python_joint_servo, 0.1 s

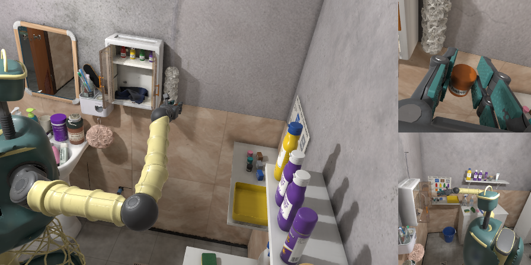R joints 126 59 75 118 75 27 40, 769 -122 1348, 73 63 -26, 65 -76 0, 31. Torso joints 630. Base. Camera 14 -1268 2110, 52 65 -55, 82 -57 11
arm.servo_j([2.195, 1.033, 1.312, 2.056, 1.307, 0.466, 0.692])
arm.gripper.move(0.031)
torso.move(0.630)
base.move(0.000, 0.000, 0.000)

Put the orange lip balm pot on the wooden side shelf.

arm.servo_j([2.146, 1.054, 1.305, 2.051, 1.084, 0.520, 0.878])
arm.gripper.move(0.026)
